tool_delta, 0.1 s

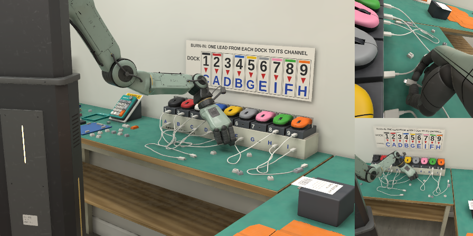R 193 532 1709, 26 95 15, 33 6 -94, 0, tips 22 42 128, 26 70 131, 8 52 85, -13 49 76. Base. Camera 552, 0 24 97, 100 0 0

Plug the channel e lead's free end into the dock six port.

R515501461501500492500t503519489i502481487m500500497r500500498 B500500500
